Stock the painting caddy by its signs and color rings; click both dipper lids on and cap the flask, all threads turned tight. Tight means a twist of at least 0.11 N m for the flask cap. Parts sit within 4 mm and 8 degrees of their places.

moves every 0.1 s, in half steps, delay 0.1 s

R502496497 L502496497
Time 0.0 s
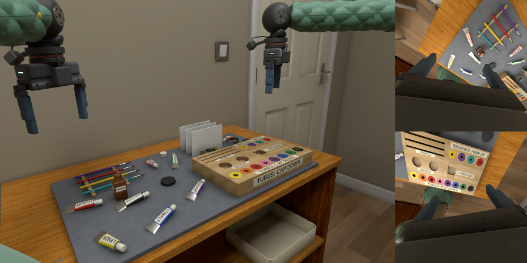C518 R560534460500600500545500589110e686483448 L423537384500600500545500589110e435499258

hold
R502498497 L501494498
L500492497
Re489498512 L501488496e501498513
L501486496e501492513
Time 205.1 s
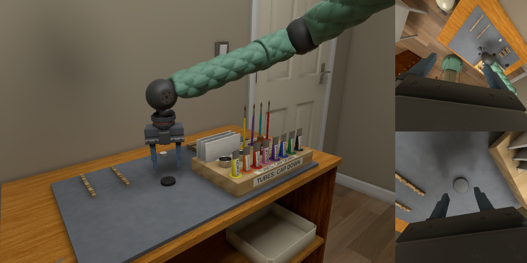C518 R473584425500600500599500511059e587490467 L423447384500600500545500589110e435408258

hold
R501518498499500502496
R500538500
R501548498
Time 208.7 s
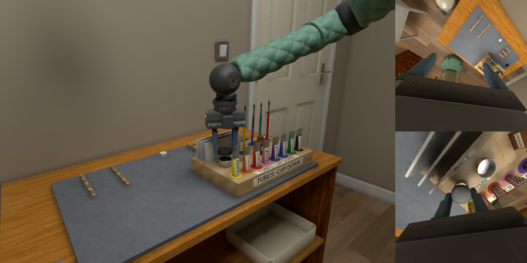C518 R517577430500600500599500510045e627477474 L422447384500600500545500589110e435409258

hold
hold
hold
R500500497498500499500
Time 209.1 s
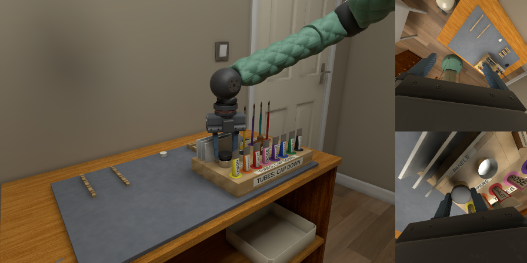C518 R518578429500600500599500510045e627478474 L423447384500600500545500589110e435409258

R500504497e484502501
R501508498
R501508498
R502512497
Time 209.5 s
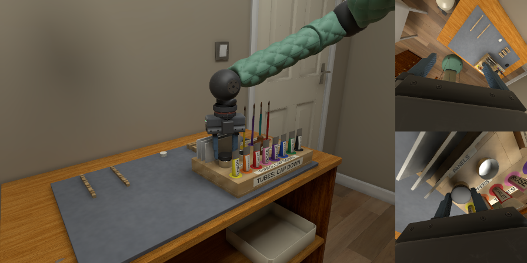C518 R517580430500600499599500510045e626478474 L423447384500600500545500589110e435409258

R501514496
hold
hold
R501502498
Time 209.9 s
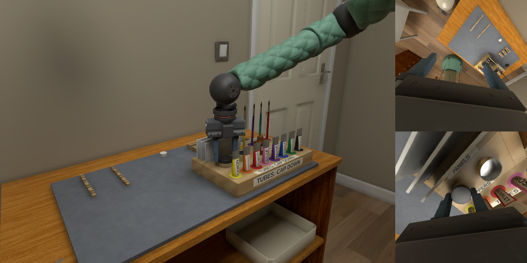C518 R517582429500600499599500510045e626479474 L423447384500600500545500589110e435409258

hold
R502502497500500500510
hold
hold
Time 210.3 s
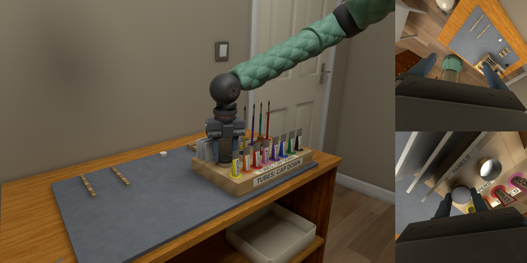C518 R518582429500600499599500510052e626479474 L423447384500600500545500589110e435409258

R501500498
R501494498
R502484497
R501476496
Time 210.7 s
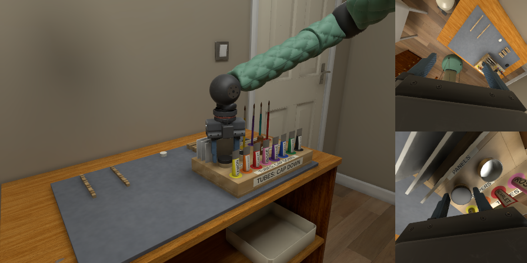C518 R518582429500600499599500510055e626478474 L423447384500600500545500589110e435409258

R500474497
R500476497
R501484498
R501492498
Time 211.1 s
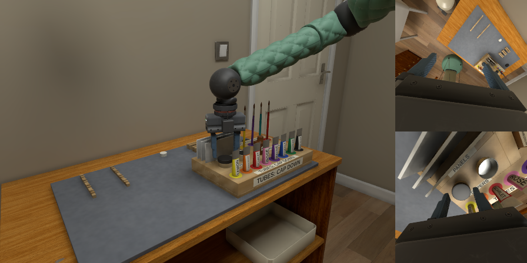C518 R518578429500600499599500510055e627477474 L423447384500600500545500589110e435409258

hold
hold
R502496497500500500461
hold
hold
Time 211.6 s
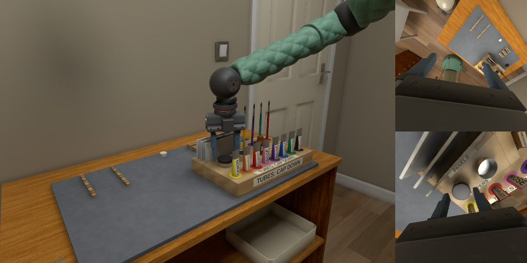C518 R518577429500600499599500510037e627477474 L423447384500600500545500589110e435409258

hold
hold
hold
R500500497
R500506497502500501500
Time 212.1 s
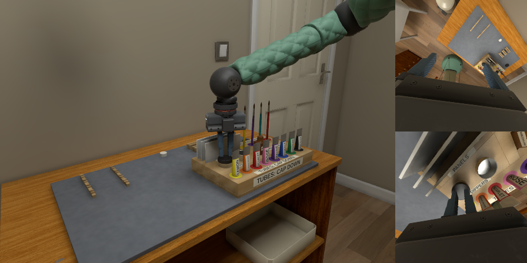C518 R518578429500600499599500510016e627477474 L423447384500600500545500589110e435409258

R502512497
R502514497
R501514498
R501520498
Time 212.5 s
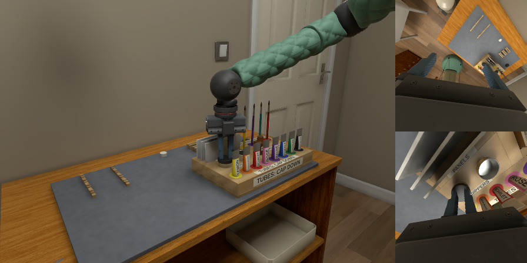C518 R518579429500600500599500510016e627478474 L423447383500600500545500589110e435409258

R501526498
R501530498
R501534498
hold
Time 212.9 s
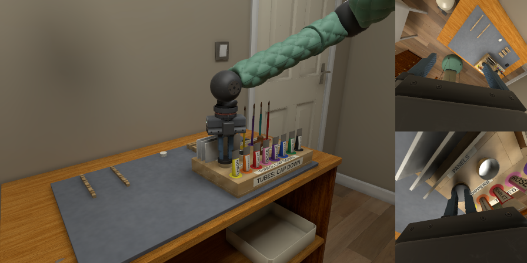C518 R518580429500600500599500510016e627478474 L423447383500600500545500589110e435409258

R502534497
hold
R502528497
R502516497
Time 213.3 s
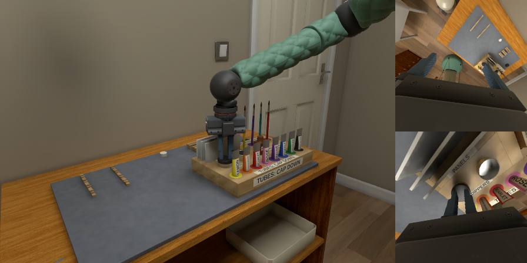C518 R518580429500600500599500510016e626479474 L423447384500600500545500589110e435409259

R502502497
R502488497e493494502
R502474497
R502460494
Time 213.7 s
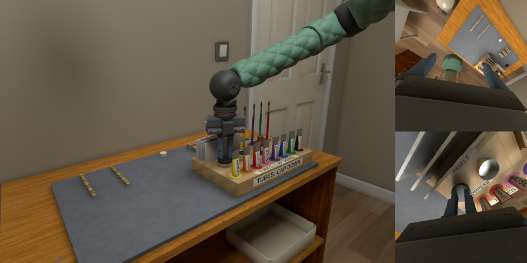C518 R517578430500600500599500510016e627477475 L422448384500600500545500589110e435409258

R505466494
R504480495
hold
hold
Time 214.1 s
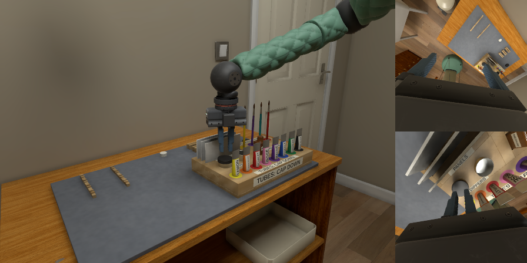C518 R518574429500600500599500510016e628475475 L423447383500600500545500589110e435409257

hold
hold
hold
R501498496
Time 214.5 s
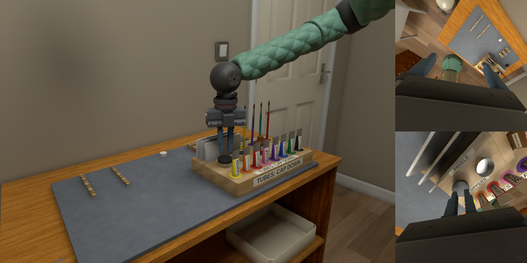C518 R518574429500600500599500510016e628475475 L423447384500600500545500589110e435409258

hold
hold
R501498498
hold
R501494498500500500540
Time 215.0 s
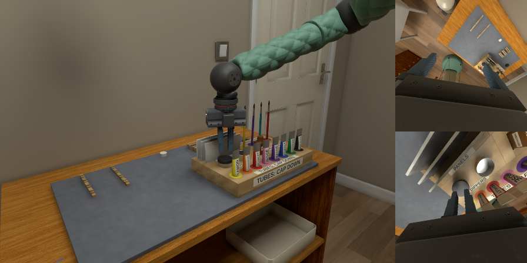C518 R518574429500600500599500510016e628475475 L423447384500600500545500589110e435409258

R502470501500500500540
R504440505500500500540
R509418519502500501539
R518410536
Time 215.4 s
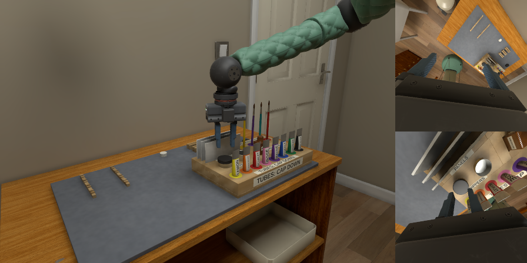C518 R518566431500600499599500511053e631471475 L423447384500600500545500589110e435409258

R527412557
R534422575e550454500
R539442588e550456497
R542454598
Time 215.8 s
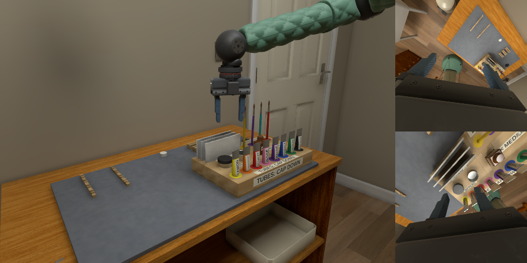C518 R524550444499600500599501511059e644461475 L423447384500600500545500589110e435409258

R544468602
R543476604
R546482606
R546486606
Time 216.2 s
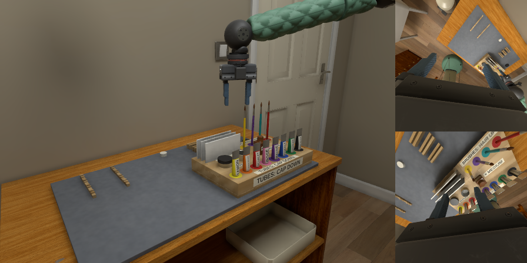C518 R532544466499600500599501511059e657454473 L423447384500600500545500589110e435409257

R546498603
R546510603
R542530598
R538550590
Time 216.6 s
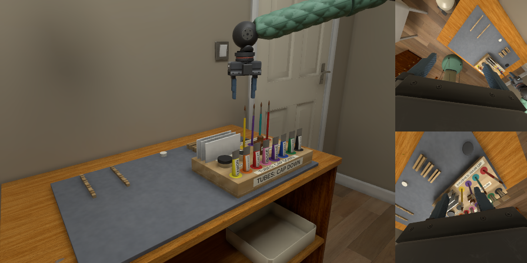C518 R542545488499600500599501510059e663452471 L423447384500600500545500589110e435409257

R531572573
R526588559
R519596539
R514600525e455536511
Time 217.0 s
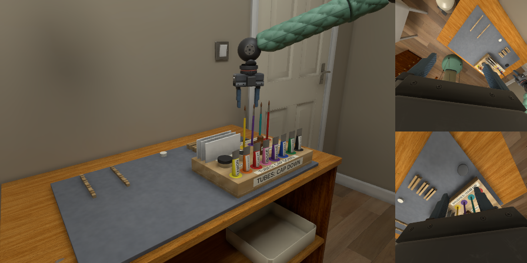C518 R548562503500600500599501510059e660456471 L423447384500600500545500589110e435409257

R506588512e449536512
R502574507
R503558500
R504542498
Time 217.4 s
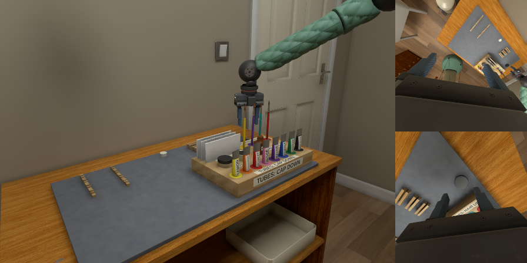C518 R549580506500600500599500510059e654461473 L423447384500600500545500589110e435409257

R502520497
hold
R501496498
hold
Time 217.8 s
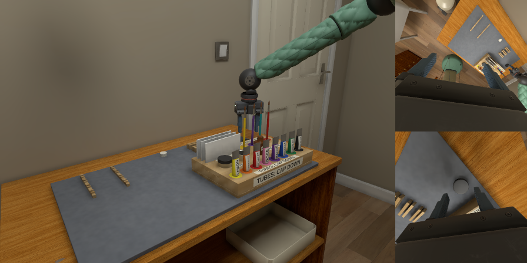C518 R550585506499600500599501510059e653462473 L423447384500600500545500589110e435409257

hold
hold
hold
R501494498
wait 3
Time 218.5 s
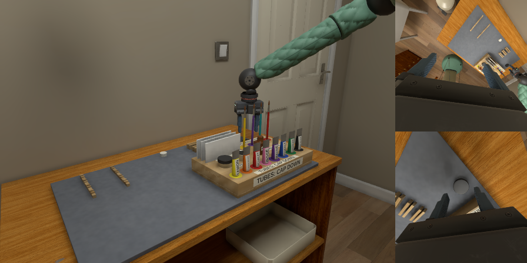C518 R549585507499600500599501510059e653462473 L423447384500600500545500589110e435409257

R501518496501500498496
R501538496
R501548496
R500540497
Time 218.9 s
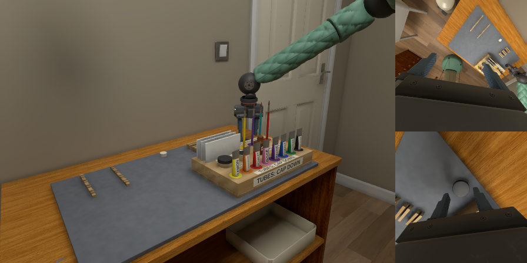C518 R549591506500600500599500510055e651465473 L423447384500600500545500589110e435409257

R501532496
R502522497500500500500
R502510497
hold
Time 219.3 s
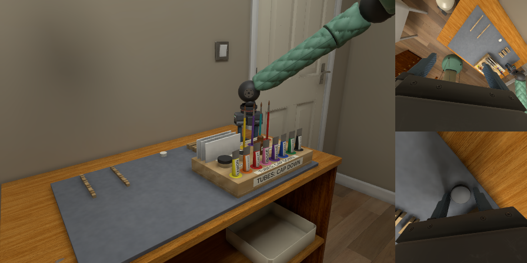C518 R550597506500600500599500510055e648468473 L423447384500600500545500589110e435409257

hold
hold
R501496498500500500460
R501496498500500500460
R500496497500500500460
